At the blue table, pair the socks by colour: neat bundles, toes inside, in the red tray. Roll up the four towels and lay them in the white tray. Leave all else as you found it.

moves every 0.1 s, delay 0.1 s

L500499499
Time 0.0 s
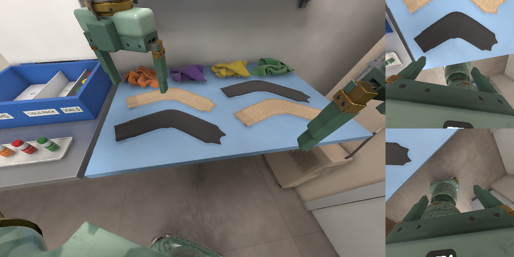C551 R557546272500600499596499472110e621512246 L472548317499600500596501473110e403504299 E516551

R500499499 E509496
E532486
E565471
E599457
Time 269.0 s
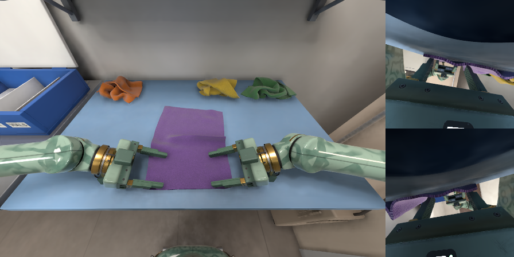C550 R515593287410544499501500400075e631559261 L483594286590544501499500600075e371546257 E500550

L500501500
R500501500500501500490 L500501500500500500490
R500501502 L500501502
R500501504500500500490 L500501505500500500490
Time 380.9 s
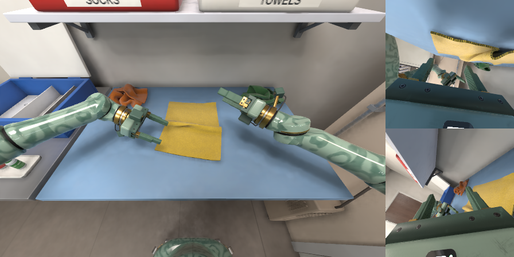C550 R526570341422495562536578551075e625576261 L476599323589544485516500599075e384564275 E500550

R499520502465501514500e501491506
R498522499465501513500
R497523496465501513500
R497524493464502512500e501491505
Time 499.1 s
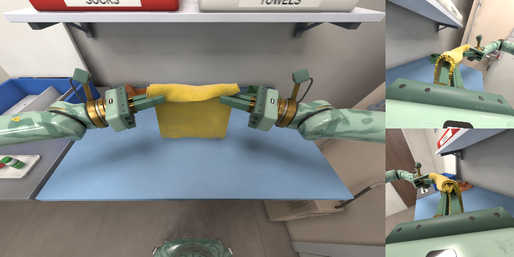C550 R522558322408500540540500592007e632539265 L483558322592499540540499408006e372543263 E500550

hold
hold
hold
hold
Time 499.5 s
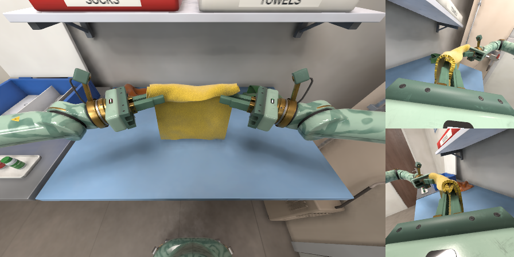C550 R522558322408500540540500592007e632539265 L483558322592499540540499408006e372543263 E500550

hold
hold
hold
hold
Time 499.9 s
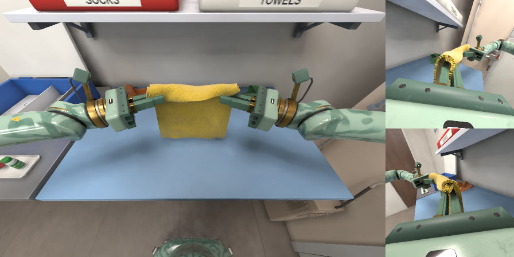C550 R522558322408500540540500592007e632539265 L483558322592499540540499408006e372543263 E500550

hold
hold
hold
hold
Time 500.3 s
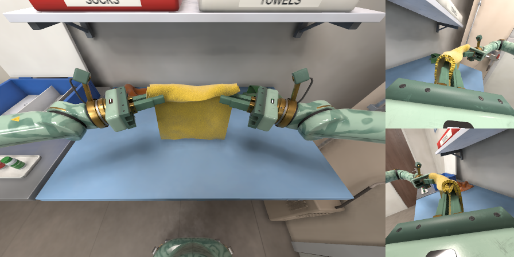C550 R522558322408500540540500592007e632539265 L483558322592499540540499408006e372543263 E500550

hold
hold
hold
hold
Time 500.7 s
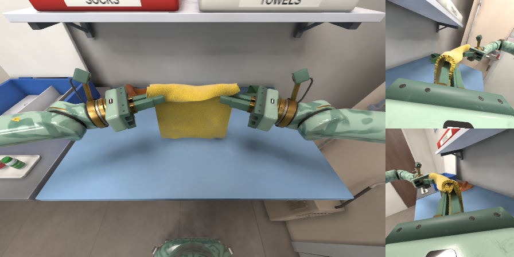C550 R522558322408500540540500592007e632539265 L483558322592499540540499408006e372543263 E500550

hold
hold
hold
hold
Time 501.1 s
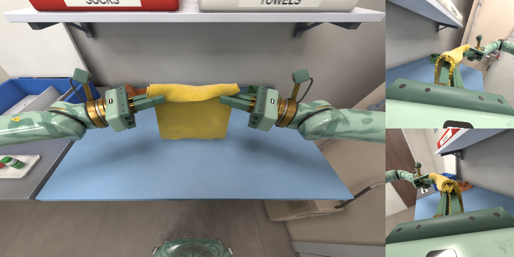C550 R522558322408500540540500592007e632539265 L483558322592499540540499408006e372543263 E500550

hold
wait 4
R500498499516499493500 L500499499516500508500
R499497498532498486500 L500498499532501515500e500499500
R500498498538498483500 L500498499538501517500
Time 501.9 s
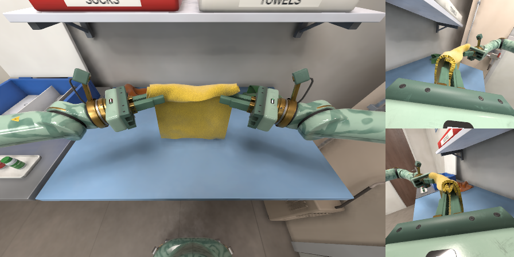C550 R521558322408500540540498592007e632539265 L483558322592499540540502408006e372544262 E500550

R500499499538498484500 L500498499539502516500
R500499500539498485500e501499500 L500499499539502515500
R500499500539498485500 L500499499538502515500
R500499499538499485500 L500500499538501515500
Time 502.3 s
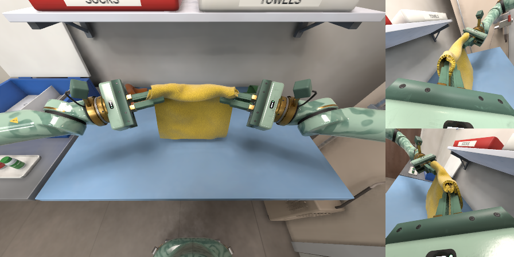C550 R521557322407500537530442576007e632540265 L483557322593500538530559425006e372544262 E500550

R501500499538500485500 L500500499538500515500
R501500499539500485500 L499500500538499515500
R501499500539500486500 L499499499539499514500
R500499500538500486500 L500499499539500514500e500505499
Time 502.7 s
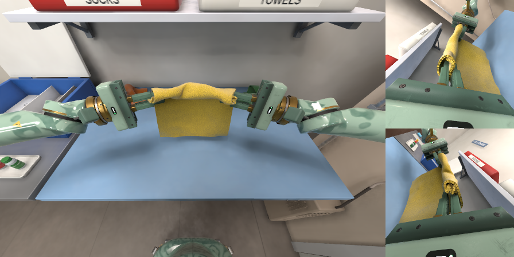C550 R521557322406500535509403524006e632543264 L483557322593500536509597476006e372547262 E500550

R500500500538500485500 L500499499538500515500
R501499499539500485500 L500499499538500515500
R501499499539500486500 L500500499539500514500
R500499499538500486500 L500500500539500514500
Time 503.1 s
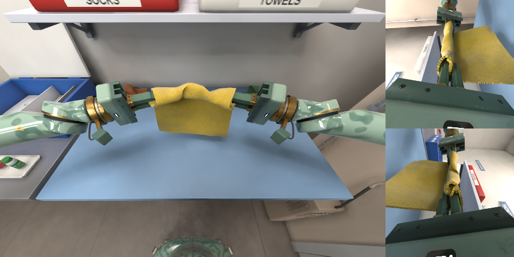C550 R521557322406500535488406468006e633547264 L483557322593500536487594532006e372549262 E500550

R500500500538500486500 L500500500538499514500
R500500499538500486500 L500499499538499514500
R500499499538500485490 L500499499539500515500
R500499499539501485500 L500499499539500515500
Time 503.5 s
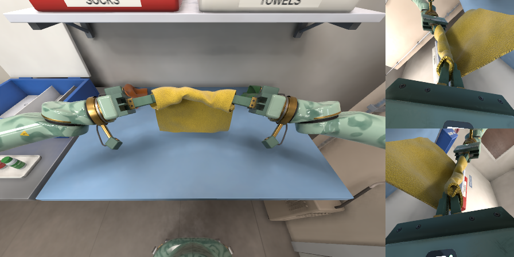C550 R521557322406500535472442423006e633550263 L483557322593500536470557576006e372552261 E500550

R500499500539500486500 L500500499538500514500
R500500500539500486500 L500500499538500514500
R500499500538500485500e500502500 L500500500539500515500
R500499499538500485500 L500500500539500515500
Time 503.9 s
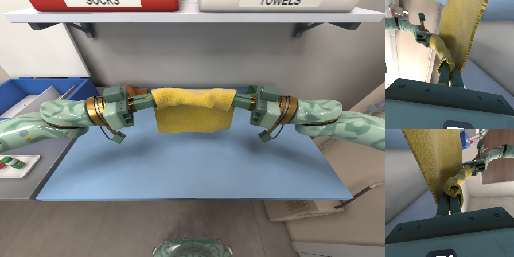C550 R521557322406500535465500406005e632554262 L483557322593500536464500593006e372555261 E500550

R500499499539500485500 L500499499538499514500
R500500499539502485500 L500499499538498515500
R500499499538503485500 L500500499538497515500
R500499499538504484500 L499500500538496516500
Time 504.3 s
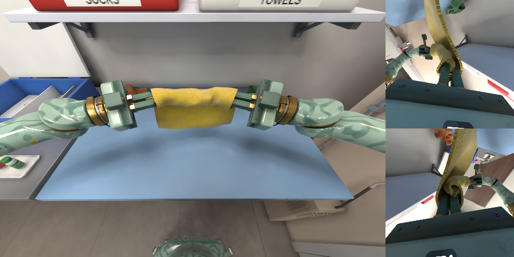C550 R521557322407500536471558424005e632555262 L483557322593500537470442576006e373557260 E500550

R500499500538504484500 L499500500538496516500
R501500500537504483500 L500499499537496517500
R501500499537503483500 L500500499537497517500
R501499499537502483500 L499499499537498517500
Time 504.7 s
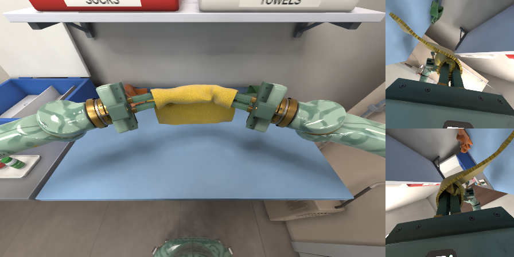C550 R521557322409500540483591462005e633556261 L483557322591500541483409537006e372557260 E500550

R500499500537501482500 L499500500537499517500
R500499500538501482500 L500500500537500518500
R500499499535500483500 L500500500535500517500
R501500499522500490500 L499500499522500511500
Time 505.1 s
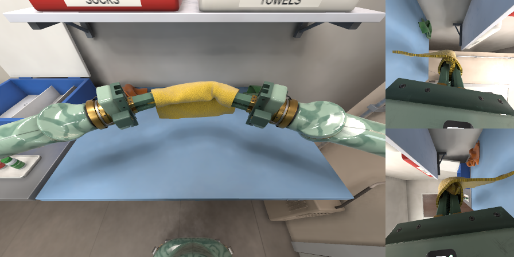C550 R521557322410500543508598517005e633556261 L483557322590500543508402483006e372557260 E500550

R501500499508500496500
hold
L500499500
hold
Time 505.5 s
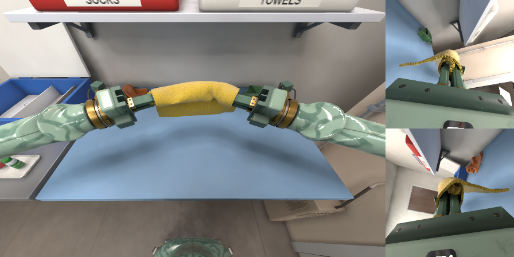C550 R521557322409500542520589542005e633556261 L483557322590500543520411458006e372557259 E500550

hold
hold
hold
hold
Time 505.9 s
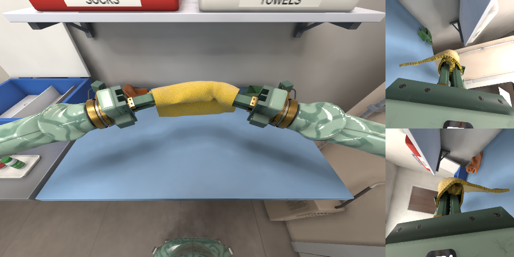C550 R521557322409500542520589542005e633556261 L483557322590501543520411459006e372557259 E500550

hold
hold
hold
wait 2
R500499500514500494500 L499499499515499506500
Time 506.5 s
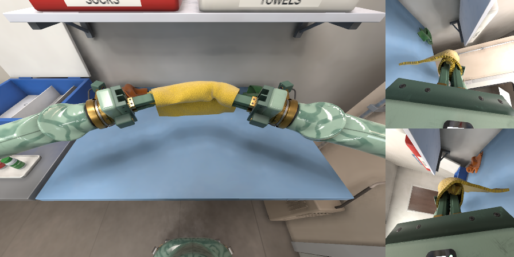C550 R521557322409500542520589541005e633556261 L483557322590500543520411459006e372557259 E500550

R500498500528501487500 L499499499529499513500
R501498500534501484500e501504500 L500499499534499516500
R501498500533500484500e499511497 L500499500532499515500
R501500500524500488500e498514497 L500500500524500512500e499491502
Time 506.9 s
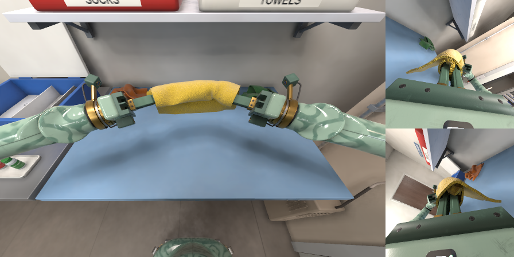C550 R521557322410500543531567567005e633557261 L483557322590499544532433433006e372556259 E500550

R501500500516501493500 L499500500516500508500
R499500499512501495500 L499499499512500506500
R499499499511500495500e501478504 L500499499511500505500
R500499499511500494500e503469504 L500500499511500505500
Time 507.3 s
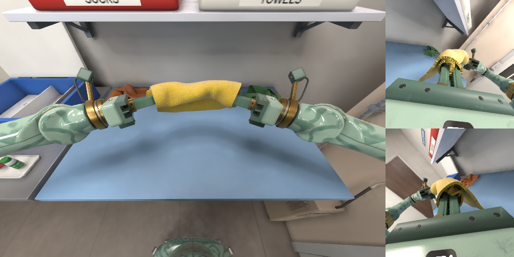C550 R521557322410500543539541583003e632560260 L483557321590499544540459418006e372554260 E500550

R502499500513500493500 L499500500513500506500
R501500499520500490500e500500499 L500499500521500510500e500502499
R500500499528500487500 L500499500529500514500
R500499500533500485500 L499500500532500516500
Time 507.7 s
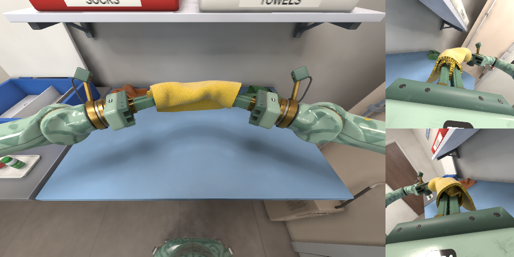C550 R521557322410500543542518589003e633553262 L483557322590499544543483411006e372554260 E500550

R500499500534500484500 L499499500533500516500
R500499499534500484500 L500499499534500516500
R500500499531500485500 L500500499531500515500
R500503499520495491500e500486504 L500503500520505509500e500488504
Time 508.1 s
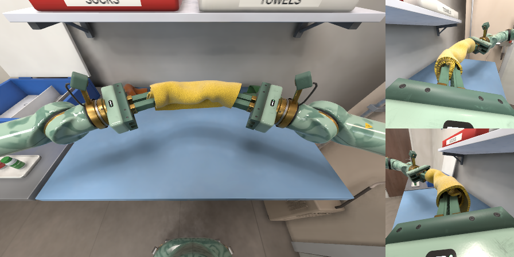C550 R521557322409499542540465585003e633554261 L483557322590499543540536416006e372554260 E500550

R501509499508489496500 L499508500508511504500
R501520499501487497500 L499520498501513503500
R501531497498488496500 L499531497499511504500
R500538496498491493500 L500538497498509507500
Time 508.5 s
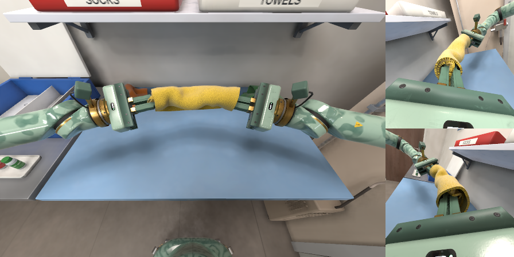C550 R522560322406500533528447580003e632547265 L483560322594500534529554421006e373548263 E500550

R500540496498492491500 L500540497498508509500
R500539498497494488500 L500539498497506512500
R500537501497495486500 L500537501497505514500e511482518
R499533507497497485500 L500532507497503515500e514476521
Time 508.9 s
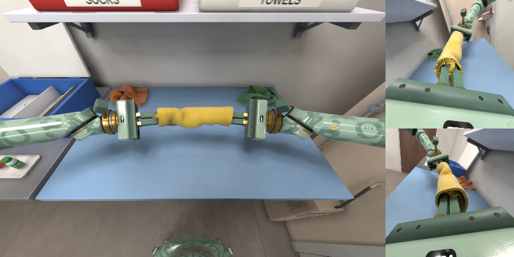C550 R522578321403513519510448585003e629545270 L483578320597512520511553416006e375546268 E500550

R500528513497499484500e482473523 L500528513497501516500e517471523
R500527519497500483500e477468526 L500527519497500517500e522470526
R500527524498500482500 L500527524497499518500e528471528
R499527528498500483500 L500527528498499517500e533475529
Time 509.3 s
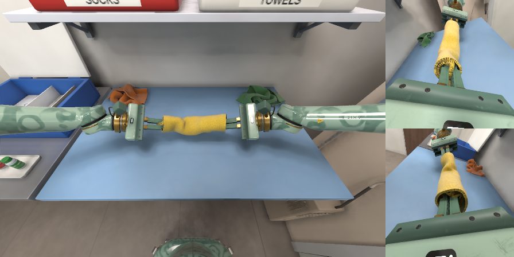C550 R522591326407534515496451587003e622535279 L483591325593534516497549413006e383536278 E500550

R500524529498501485500e463478528 L500525529498500515500e536478528
R500521527498501488500 L500521528498500512500e534483524
R500516524499500490500 L500516524499499510500
R500512517499500493500 L500511517500499507500
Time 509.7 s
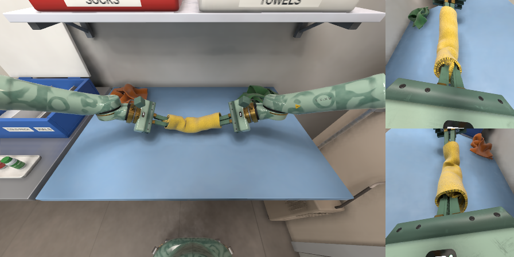C550 R522601336416552514487455588003e608527290 L482601336584552514487545412006e397527289 E500550

R500507511499500496500 L500507511499500505500
R500503505500501498500 L500504505
L500501501500500501500
hold
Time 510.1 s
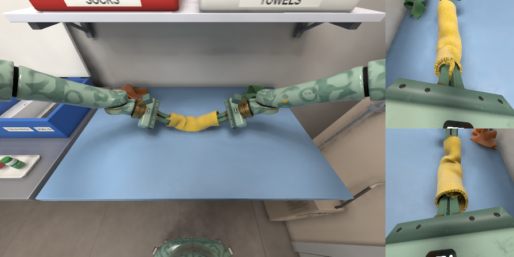C550 R522606343421560513483458589003e601526294 L483606343579560514484542411006e403526293 E500550

hold
L500499499500500500510
L500499499500500500506
hold
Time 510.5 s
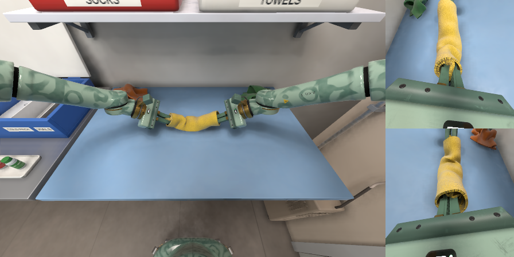C550 R522606343421560514483457589003e601526294 L482606343579560514484543411011e403526293 E500550

hold
hold
L497499499
L494498499
L490496498
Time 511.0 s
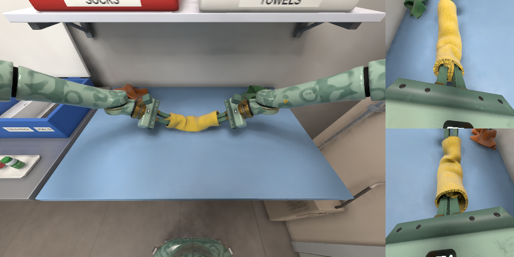C550 R522606343421560514483457589003e601526294 L482606343579560514484542411012e403526293 E500550

L487495497
L483493496
L480492496
R500500499500499499500 L478492495
